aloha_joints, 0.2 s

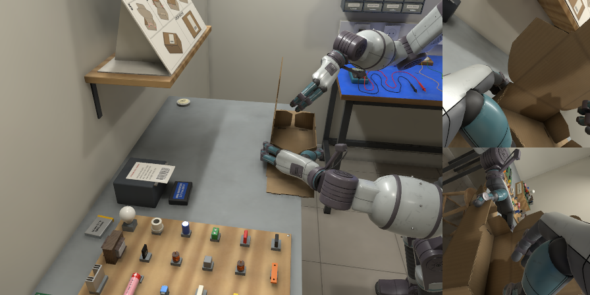R joints 26 44 -31 133 35 -49 -34, 553 -85 926, 63 4 -78, 20 96 21, 40, tips 21 28 154, 29 88 154, 6 89 155. L joints 11 13 0 106 82 -53 11, 571 73 845, -2 -97 -24, -100 2 1, 119, tips 21 22 146, 30 -140 147, 7 -137 150. Torso joints 513. Base. Camera 626 1035 1467, 14 -82 -55, -99 -17 -1
[0.183, 0.225, -0.008, 1.849, 1.426, -0.921, 0.197, 1.00, 0.021, 0.022, 0.146, 0.030, -0.140, 0.147, 0.007, -0.137, 0.150, 0.450, 0.763, -0.539, 2.324, 0.616, -0.847, -0.590, 0.34, 0.021, 0.028, 0.154, 0.029, 0.088, 0.154, 0.006, 0.089, 0.155, 0.513, 0.000, 0.000, 0.000]

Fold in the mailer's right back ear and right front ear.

[0.184, 0.223, -0.008, 1.847, 1.428, -0.919, 0.192, 1.00, 0.017, 0.013, 0.149, 0.029, -0.131, 0.151, 0.007, -0.133, 0.151, 0.621, 0.764, -0.629, 2.223, 0.782, -0.871, -0.825, 0.34, 0.021, 0.027, 0.154, 0.029, 0.088, 0.154, 0.006, 0.089, 0.155, 0.513, 0.000, 0.000, 0.000]
